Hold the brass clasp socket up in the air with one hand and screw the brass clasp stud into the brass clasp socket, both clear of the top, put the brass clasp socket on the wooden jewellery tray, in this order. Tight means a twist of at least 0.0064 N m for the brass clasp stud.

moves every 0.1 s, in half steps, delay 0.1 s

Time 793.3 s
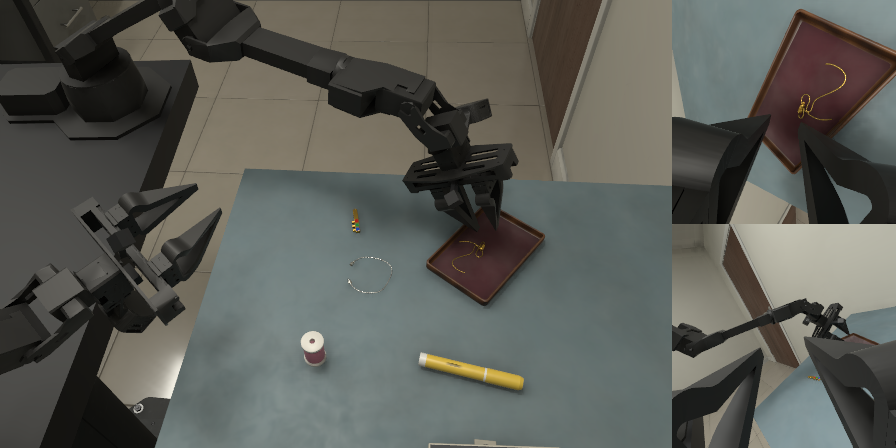C550 R465606350574496567566522428040 L547644373549583472428556541050

L452324532493500487500
L436346540
L433362543
L437376537494500489500
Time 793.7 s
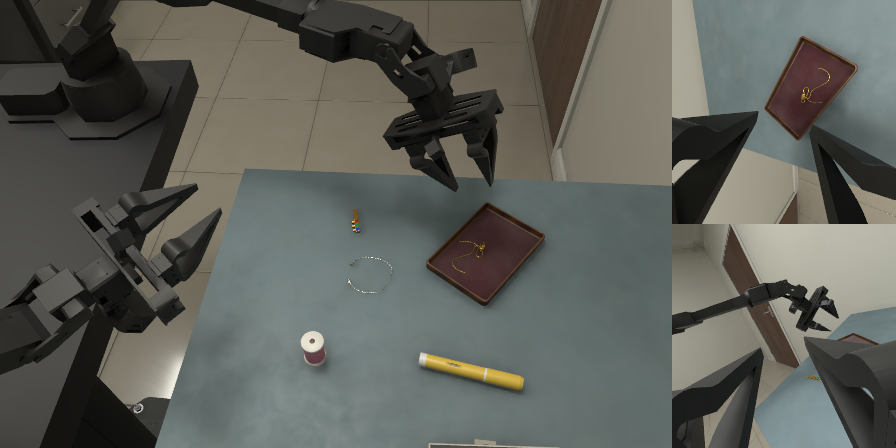C550 R465606350574496567566522428040 L540631377549583472428556540050

L458398526
L478416514
hold
hold
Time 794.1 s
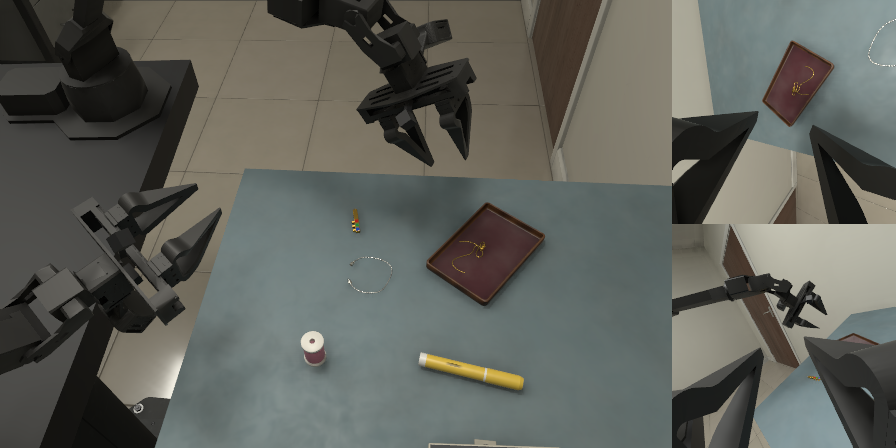C550 R465606350574496567566522428040 L533624381549583472428556540050

hold
hold
hold
hold
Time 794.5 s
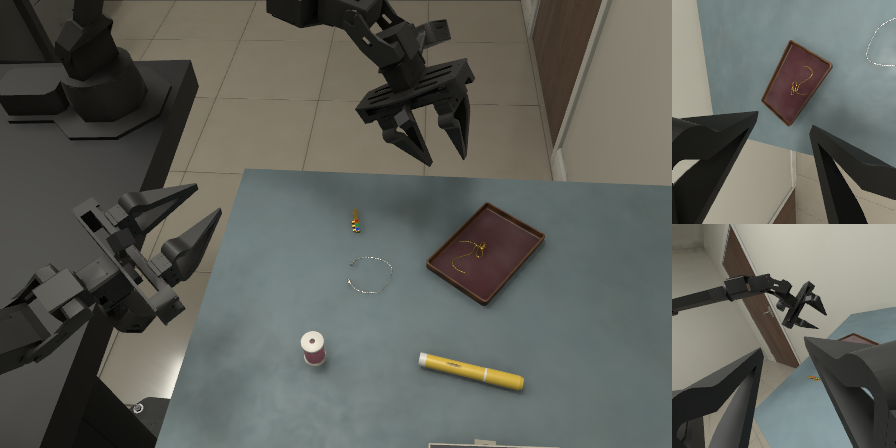C550 R465606350574496567566522428040 L533625381549583472428556540050

hold
hold
hold
hold
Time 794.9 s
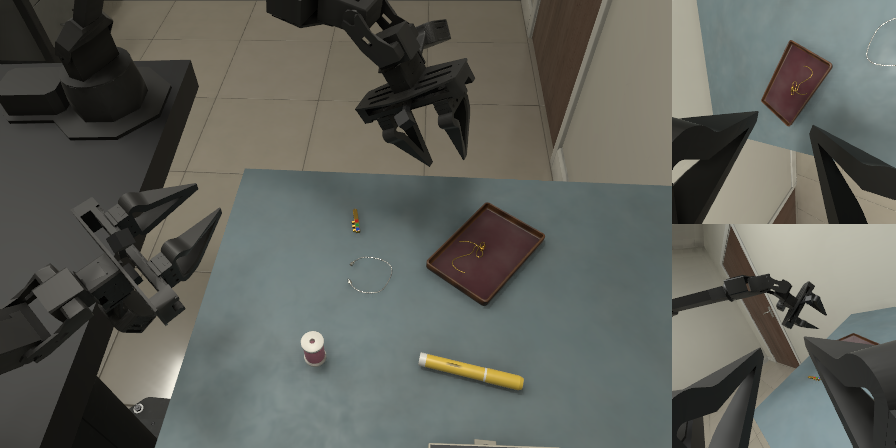C550 R465606350574496567566522428040 L533625381549583472428556540050

hold
hold
hold
hold
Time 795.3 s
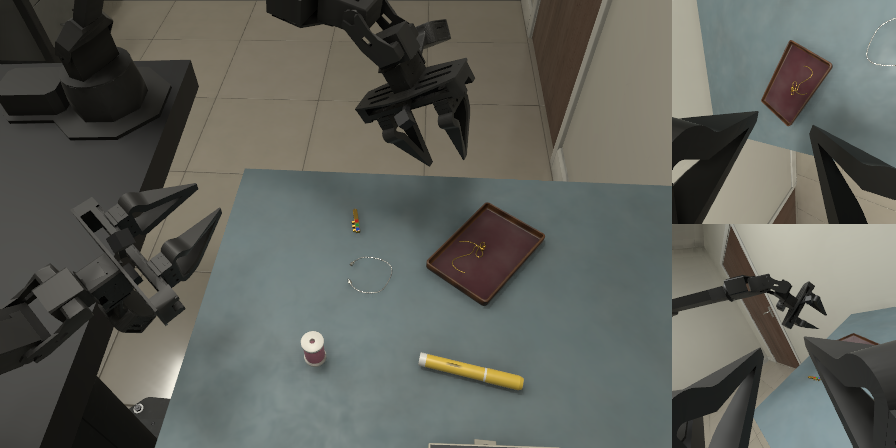C550 R465606350574496567566522428040 L533625381549583472428556540050

hold
hold
hold
L503436501
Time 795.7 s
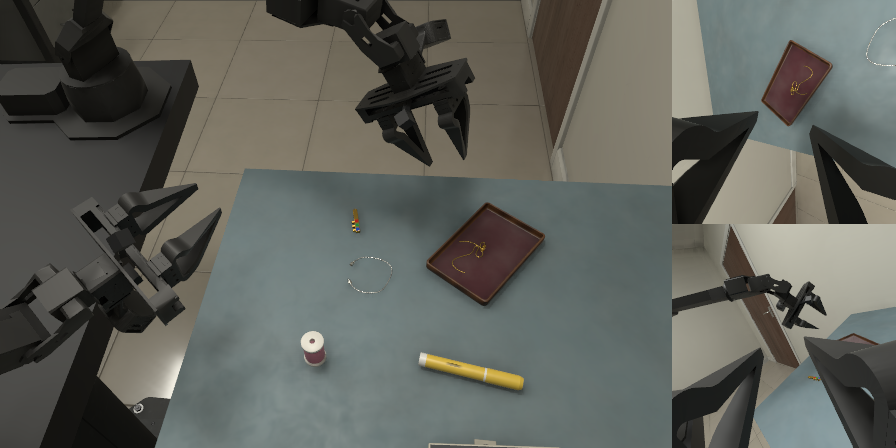C550 R465606350574496567566522428040 L533624381549583472428556540050

hold
hold
hold
hold
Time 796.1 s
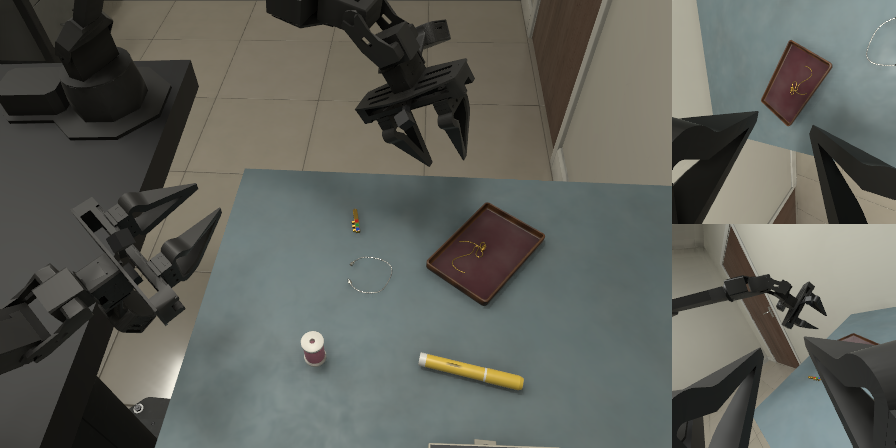C550 R465606350574496567566522428040 L533625381549583472428556540050

hold
hold
hold
hold
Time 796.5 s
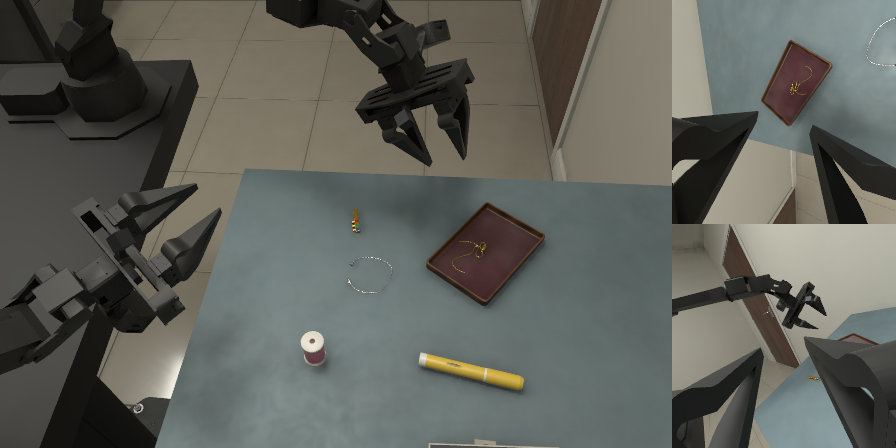C550 R465606350574496567566522428040 L533625381549583472428556540050

hold
hold
hold
hold
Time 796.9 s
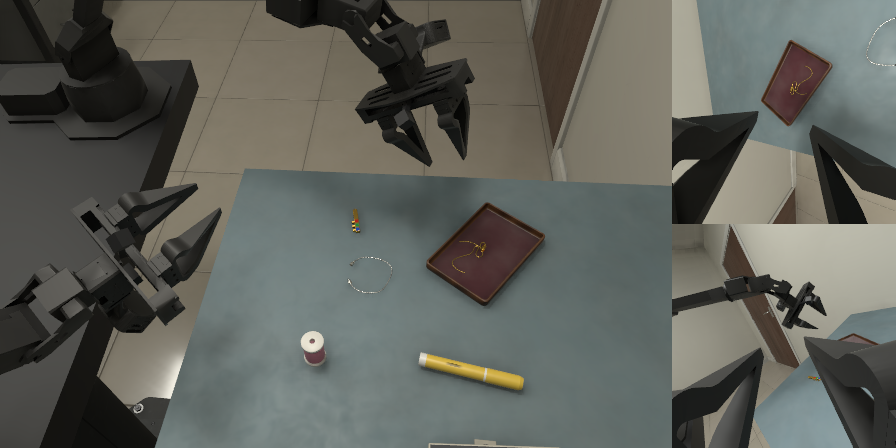C550 R465606350574496567566522428040 L533625381549583472428556540050

hold
hold
hold
hold
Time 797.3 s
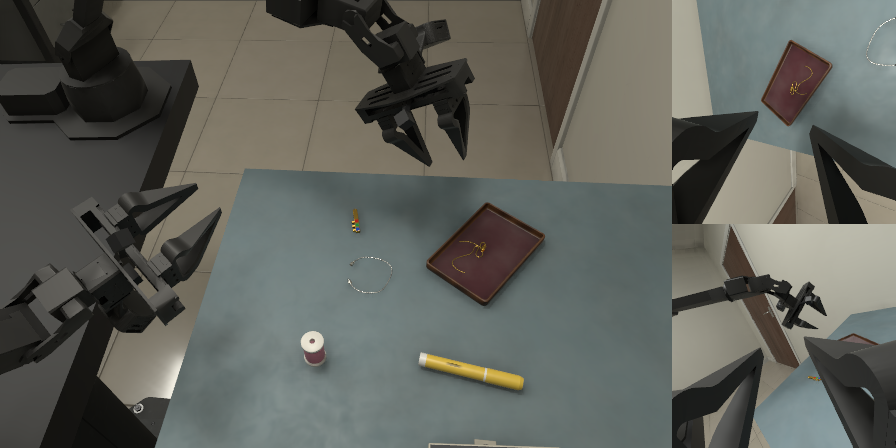C550 R465606350574496567566522428040 L533625381549583472428556540050

done
